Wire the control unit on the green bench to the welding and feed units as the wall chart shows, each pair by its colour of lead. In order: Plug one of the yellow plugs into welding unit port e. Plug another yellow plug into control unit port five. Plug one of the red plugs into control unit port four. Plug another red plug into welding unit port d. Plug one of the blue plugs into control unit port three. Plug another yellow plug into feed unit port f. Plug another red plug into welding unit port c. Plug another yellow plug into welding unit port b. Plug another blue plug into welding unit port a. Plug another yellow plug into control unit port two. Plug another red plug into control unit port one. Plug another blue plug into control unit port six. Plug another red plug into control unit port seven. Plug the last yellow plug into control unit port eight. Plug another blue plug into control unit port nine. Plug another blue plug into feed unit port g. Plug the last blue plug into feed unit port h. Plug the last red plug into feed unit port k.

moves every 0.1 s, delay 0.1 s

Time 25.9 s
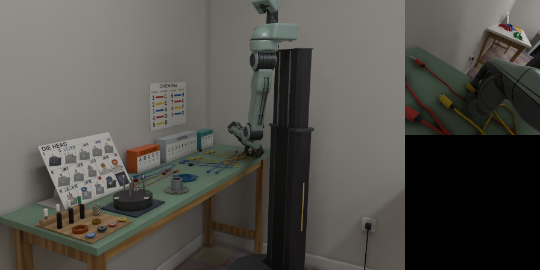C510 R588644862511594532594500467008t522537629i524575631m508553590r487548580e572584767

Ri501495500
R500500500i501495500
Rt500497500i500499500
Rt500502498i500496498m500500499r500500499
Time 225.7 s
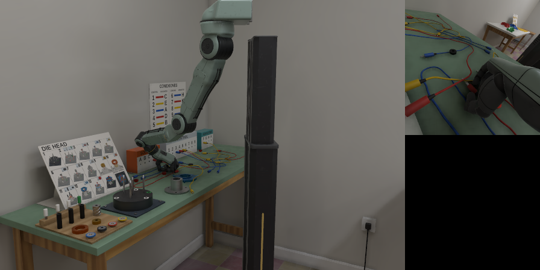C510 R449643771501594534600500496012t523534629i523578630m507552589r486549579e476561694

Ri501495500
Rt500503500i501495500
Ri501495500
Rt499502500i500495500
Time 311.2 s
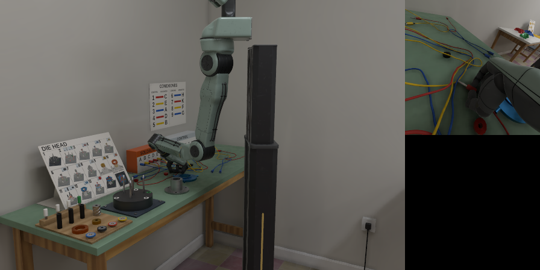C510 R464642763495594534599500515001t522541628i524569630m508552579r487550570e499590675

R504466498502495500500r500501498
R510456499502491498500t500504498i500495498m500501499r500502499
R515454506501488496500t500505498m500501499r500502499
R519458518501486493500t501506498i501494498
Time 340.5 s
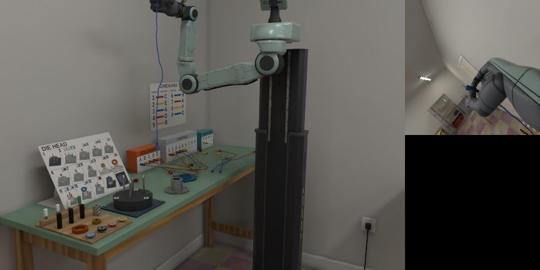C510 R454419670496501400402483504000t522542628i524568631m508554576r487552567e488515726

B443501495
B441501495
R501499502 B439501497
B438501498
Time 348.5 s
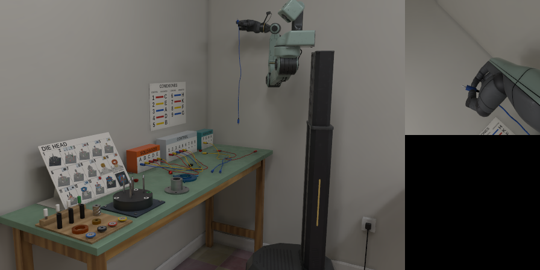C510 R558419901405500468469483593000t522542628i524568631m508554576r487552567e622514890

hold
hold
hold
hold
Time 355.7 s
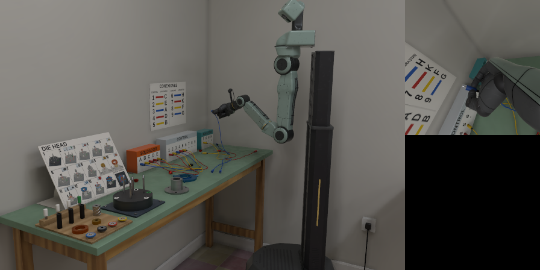C510 R514574871410542511524525594000t522542628i524568631m508554576r487552567e618592792

R478533485494503485500
R478533485494503485500
R478533485494503485500
R478533486494503485500
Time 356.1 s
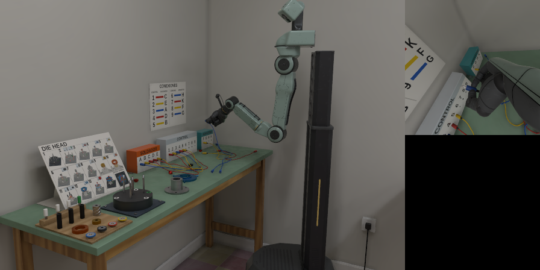C510 R504589865422562512535527590000t522542628i524568631m508554576r487552567e608591796

R478534486494503485500
R479534486493503485500
R481535489492503486500
R484537492490502486500
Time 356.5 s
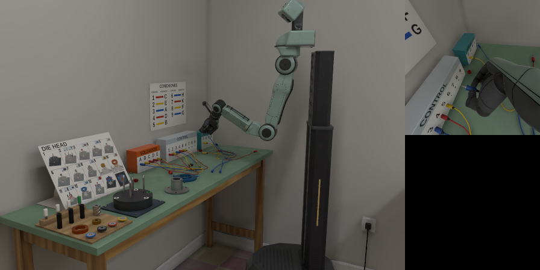C510 R496606859438578508546527585000t522542628i524568631m508554576r487552567e595588800

R487539494489500487500
R488539497489499489500
R488535501490500491500
R488530504492500493500
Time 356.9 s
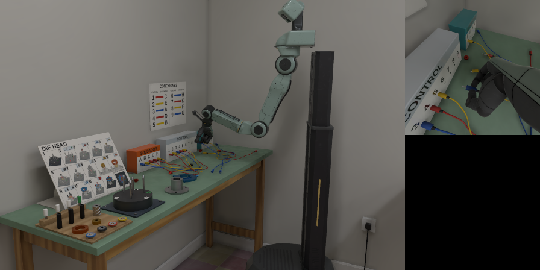C510 R491623857453588495551532580000t522542628i524568631m508554576r487552567e584584804

R490523505495500496500
R492517504497500497500
R496508502
hold
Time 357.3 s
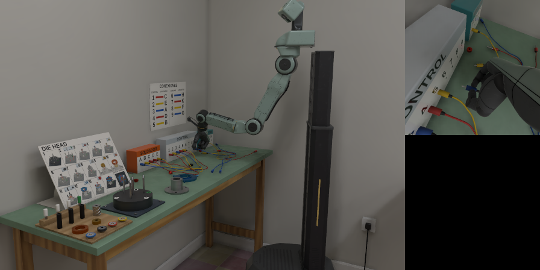C510 R487631858458590490553534578000t522542628i524568631m508554576r487552567e578582807

R500499500
hold
hold
R493503508500501501500
R487505515
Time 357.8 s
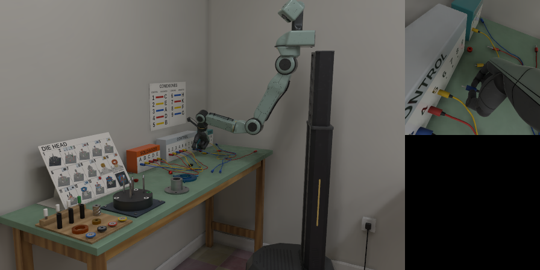C510 R487631859457590490553534578000t522542628i524568631m508554576r487552567e577581807

R484503515500501501500
R484501512
R487500508501501500500
R490499505
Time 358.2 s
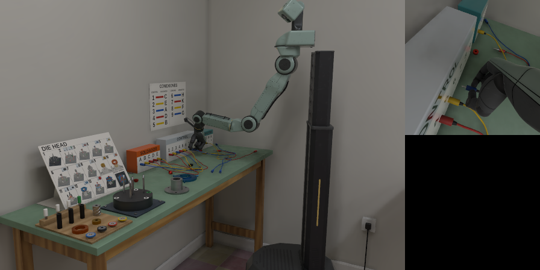C510 R480633865456589491554534577000t522542628i524568631m508554576r487552567e570577811

R493499503
R496500502
R498500501
hold
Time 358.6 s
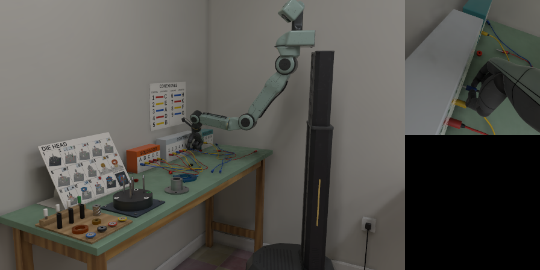C510 R477633866456589492554534577000t522542628i524568631m508554576r487552567e568575812

hold
Rt502510495i502489493m500500501
Rt503518490i504482488r500499501
R498500501t504524486i505477484
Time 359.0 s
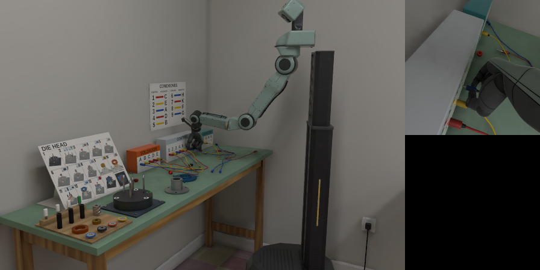C510 R477633866456589492554534577000t522542628i525568630m508554576r487552567e568575812

R497500502t504525486
R497499502t504526485i505477484m500500499r500501499
hold
R499500502i505476483
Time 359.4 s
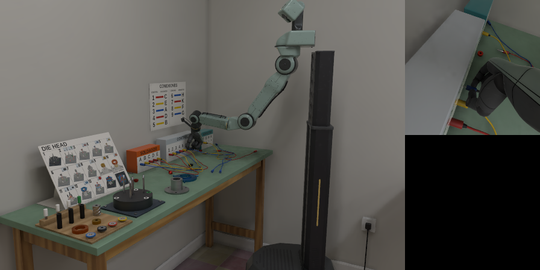C510 R476633866456589492554534577000t522542628i525568630m508554576r487552568e567575812

hold
R499500501
R497499502
R494499504
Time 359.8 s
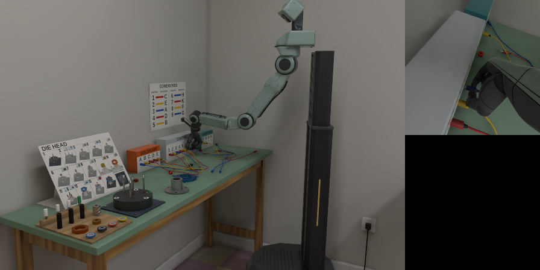C510 R476633867456589492554534577000t522543628i525567630m508554576r487552567e567574813

R491498505
R490498505
R488498506500500501500
R488498506
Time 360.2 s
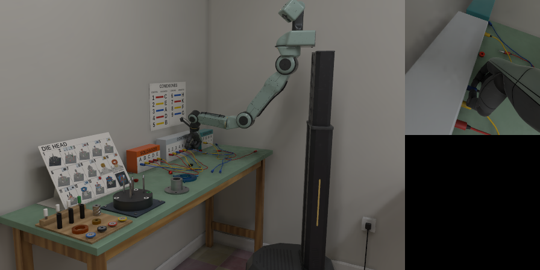C510 R474633868457590491554534577000t521543628i525568631m508554576r487552567e564572814

R489497506
hold
hold
hold
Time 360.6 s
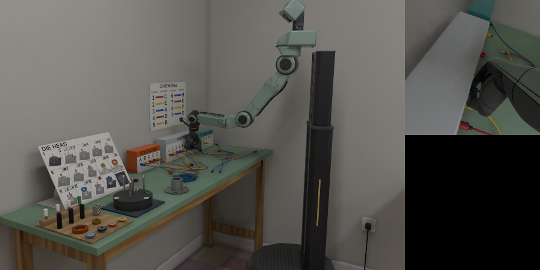C510 R474633868456590491554534577000t519543628i525568631m508554576r487552567e564572814

R495499503
R499500501
R501500500
R503500499
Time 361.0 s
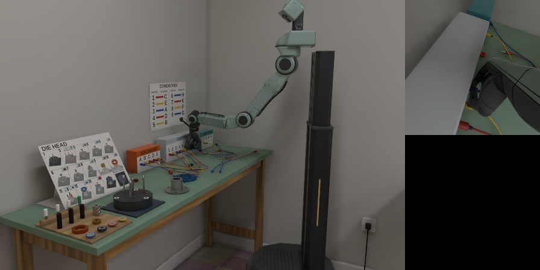C510 R474633868455589492554534577000t520543628i525568631m508554576r487552567e565573813

hold
Rt504521487i504479486m500500499
Rt504520488i504480487
Rt504523486i504478485
Rt505525484i505476483
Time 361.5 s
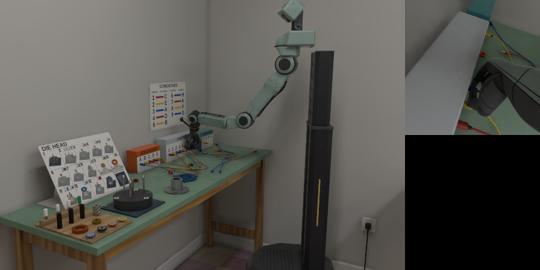C510 R474633868456589491554534577000t521543628i525567631m508554575r487552567e565573813

R501500500m500500501
R499500501t504519489i504481488
Rt501507497i501493497m500501500
Rt501500500i501500500m500500499
Rt501499500i501501500
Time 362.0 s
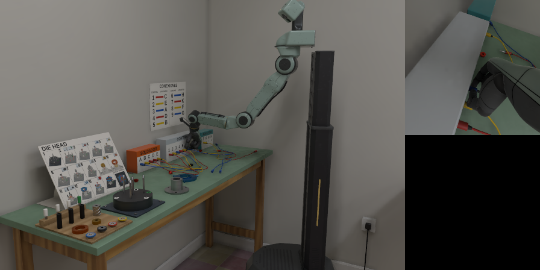C510 R474633868456589491554534577000t520542628i524568631m508554575r487552567e565573814

hold
Rt501499500i500501500
Rt500497500i499503500
Rt501493501i499508499m500499504r500498503
R500500500t501493501i498508499m500499507r500497507
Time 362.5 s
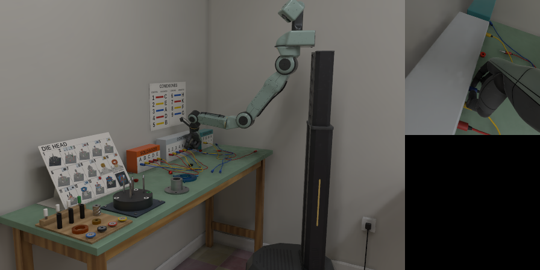C510 R474633868456589491554534577004t520539629i525571631m508554575r487552567e565573814

Rt501497500i499504500m500499507r500497508
R501498499t501501499m500500507r500498507
R507489496i500499500m500500507r500500505
R513479493t501502500m500500506r500500504
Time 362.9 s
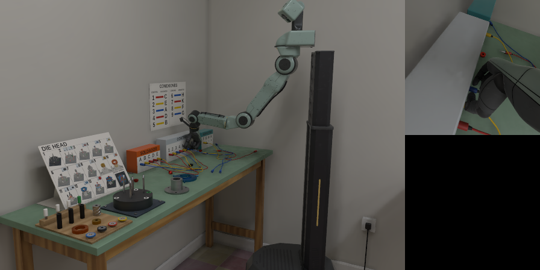C510 R474632868456589491554534577010t522535629i523577631m508553584r487548577e566574813

R517476490t500501500m500500504
R518479489
R511488493
hold
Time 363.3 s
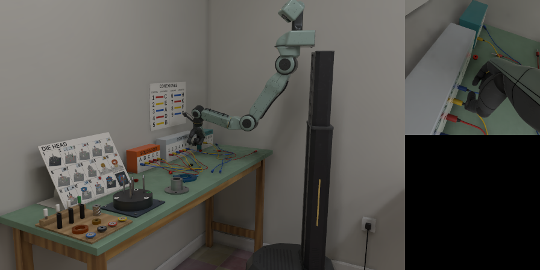C510 R481622864455589492554534577009t522536629i523577631m508553589r487548580e572578810

hold
hold
Rm500500501
R501499500
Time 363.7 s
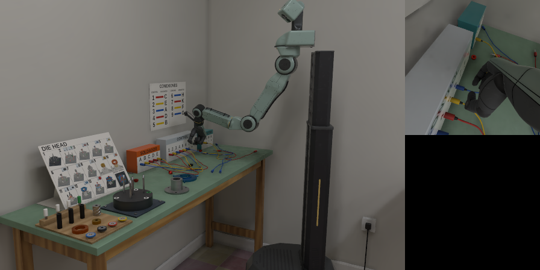C510 R481622864456589491554534577009t522536628i523577631m508553589r487548580e572578810

R503499501t500499500i500501500
R511500507
R522501514501500499500
R534501520504499498500
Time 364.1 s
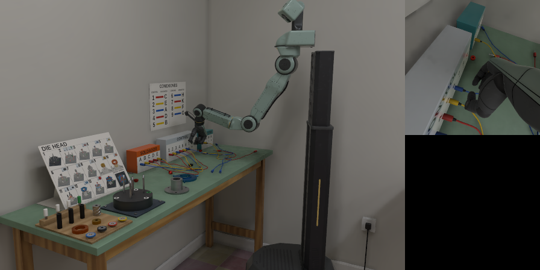C510 R485622866456589492554534577010t522536628i524577631m508553590r487548580e575579811

R541501523506499497500
R543501524507500496500
R543501525509500495500
R543501525510499495500
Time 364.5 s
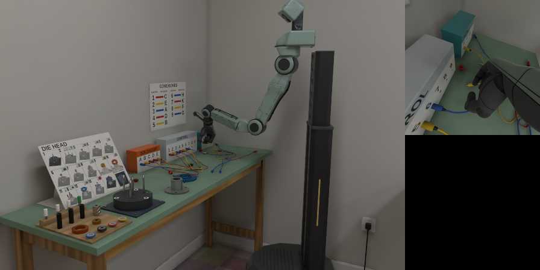C510 R503623876461592500555524580010t522536628i523577631m508553590r487548580e587585809

R544502525510499494500
R544503525509499495500
R542504524509499495500
R538507521508500496500
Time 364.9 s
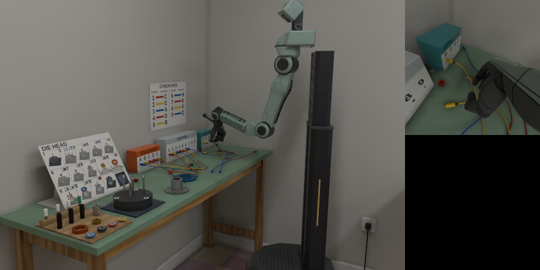C510 R523624888467594512554508584010t522536628i523577631m508553590r487548580e599589806

R532510518506500497500
R523515513
R512518507
R505512503
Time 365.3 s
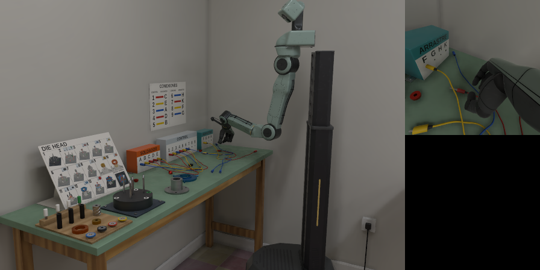C510 R535629895471594518554501584010t522536628i523577631m508553590r487548580e605590803

R501504501
hold
hold
hold
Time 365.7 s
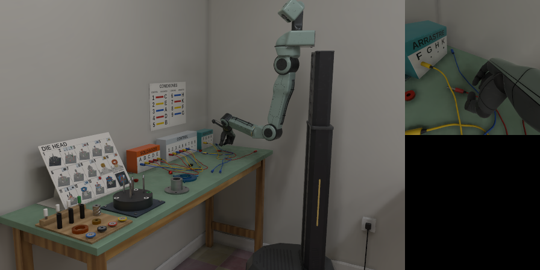C510 R536631896471594518554501584010t522536628i523577631m508553590r487548580e605590803

R500500502501498500500
R500500505501495500500
R501500506500494500500
R501499506500495500500
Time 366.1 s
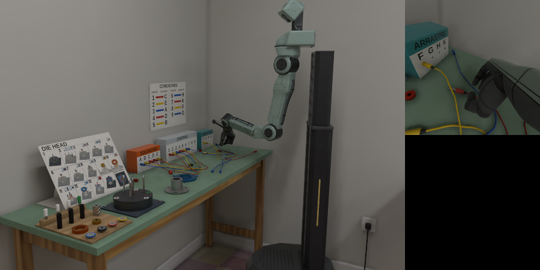C510 R536631897470594517550500587010t522536628i523577631m508553590r487548580e606590803

R500499503500497500500
R500500501
R500500500
hold
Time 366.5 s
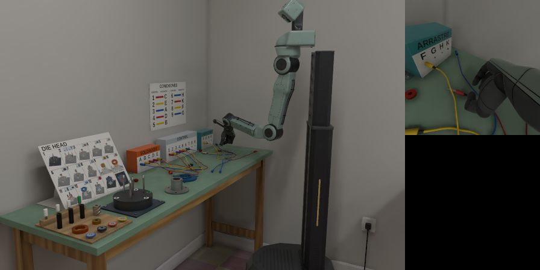C510 R536631899470594516546500589010t522536628i523577631m508553590r487548580e606590803

hold
hold
R492508504
R485516508500501500500
R485521508
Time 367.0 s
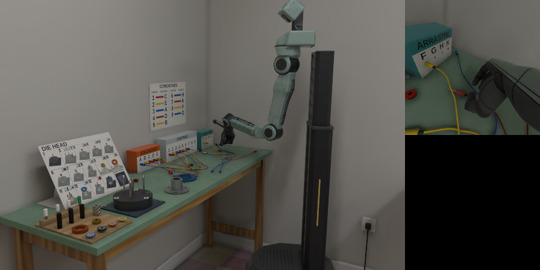C510 R534633900470594516547500588010t522536628i523577631m508553590r487548580e604590805

R488522506
R494519503
R499514501
R501508500
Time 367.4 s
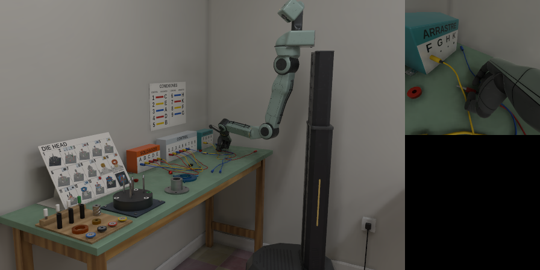C510 R529642902470594516547500588010t522536628i523577631m508553590r487548580e601589807

hold
hold
Rt500501500i500498500
Rt500505500i500495500
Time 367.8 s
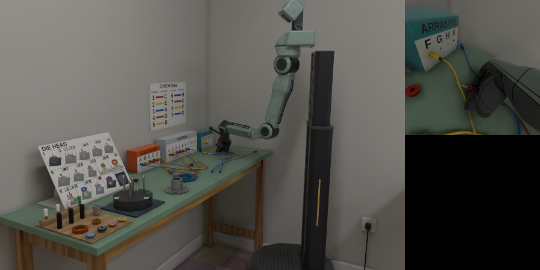C510 R530644902470594516547500588010t522536628i523577631m508553590r487548580e601589807

hold
Ri501495500
Ri501495500
Ri501495500
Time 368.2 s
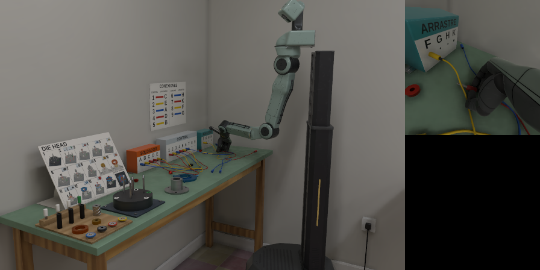C510 R530643902470594516547500588003t522540629i524572631m508553590r487548580e601589807

Rt500502500i500499500
Rt500502499i500497498m500500499r500500499
Rt501506497i501493496m500500496r500500497
Rt501508496i502490495r500500496
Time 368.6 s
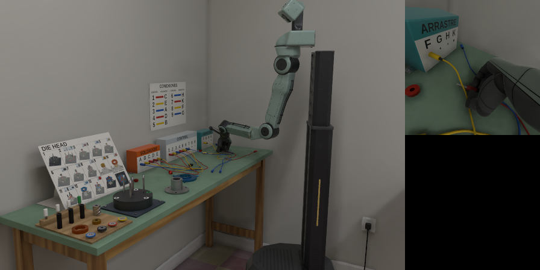C510 R530643902470594516547500588001t522541629i524569631m508553589r487548579e601589807

Rt501508496m500500496
Rm500500496r500500497
Rm500500496r500500497
Rm500500496r500500497
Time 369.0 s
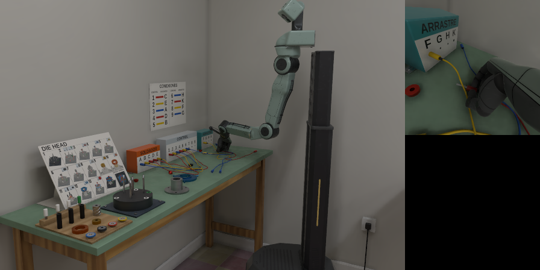C510 R530644902470594516547500588000t522541628i525568630m508553584r487548575e601589807

Rm500500496r500501497
R500500500499500499500m500500496r500501497
R502498499497500493500
R505495498494500486500m500501497r500501497
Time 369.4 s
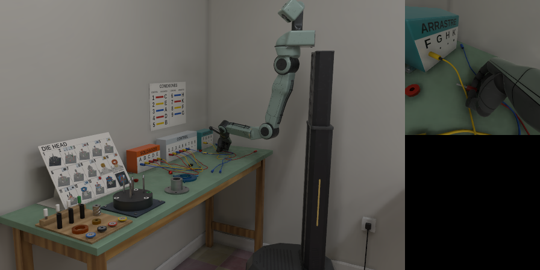C510 R530644902472595515547500588000t522541628i525568630m508553579r487549571e600588808

R506493497493500483500
R507493497492500482500
R507493496492500482500r500502499
R508492496493500483500
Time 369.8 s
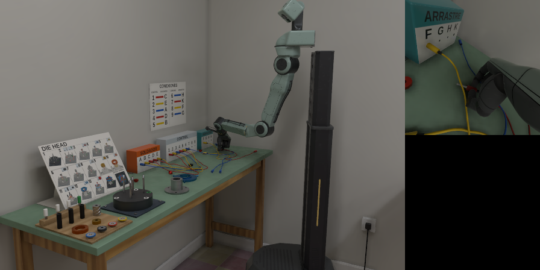C510 R534641900496600505547498588000t522541628i525568630m508554576r487550568e591585814

R509489496495500489500
R509485496
R510480496
R508477497
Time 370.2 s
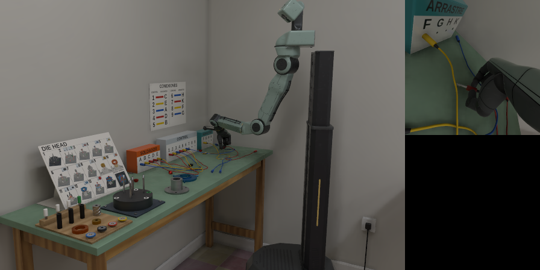C510 R539636898509600499547497588000t522541628i525568630m508554576r487552568e590584815

R504485498
R501496500
hold
R500500500
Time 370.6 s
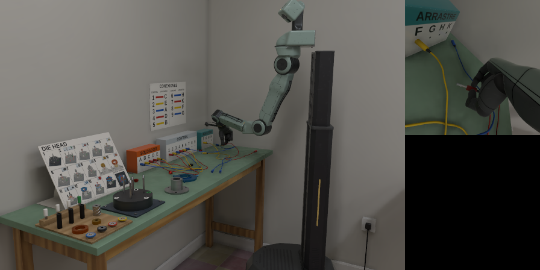C510 R540630897509600499547497588000t522541628i525568630m508554576r487552568e590585815

hold
hold
hold
hold
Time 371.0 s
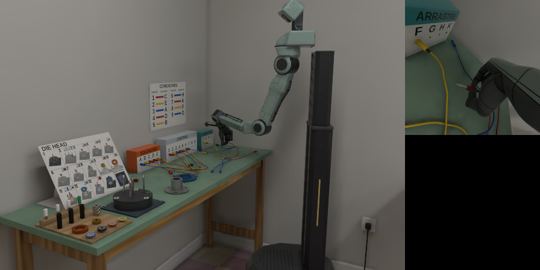C510 R540630897509600499547497588000t522541628i525568630m508554576r487552568e591585815

R496493490
R491484477501500501500
R487480466501499505500
R485479459500500510500
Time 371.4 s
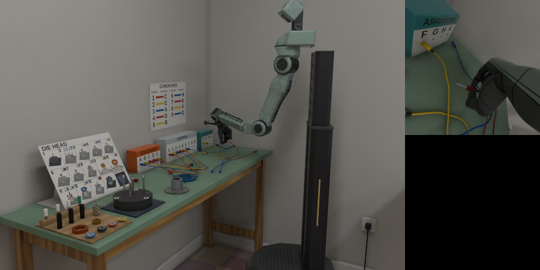C510 R537625889506600500546497589000t522541628i525568630m508554576r487552568e592586811

R482482456499501514500
R479487457498502516500
R475493458496503517500
R471497461495504517500
